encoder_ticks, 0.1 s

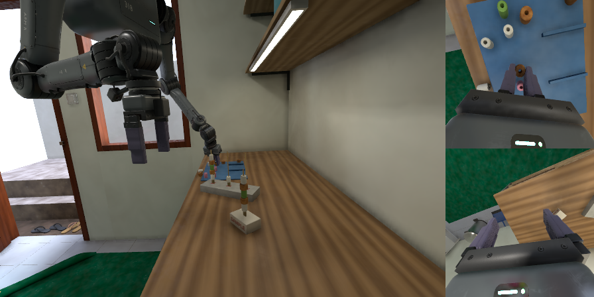R joints -33 -5 9 131 5 -98 -14, 239 -290 298, 0 0 -100, 0 100 0, 94. L joints -24 37 -25 80 1 -51 -65, 197 453 50, 8 37 -93, 98 -22 0, 21. Torso joints 734. Base. Camera 488 -696 394, -20 96 -21, 98 20 -6
1676,1994,2145,3541,2101,930,1883,94,1777,2466,1766,2959,2062,1471,1303,21,734,0,0,2048

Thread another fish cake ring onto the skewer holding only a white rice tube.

1676,1994,2145,3542,2101,930,1883,94,1737,2483,1785,3082,2066,1386,1299,20,734,0,0,2048
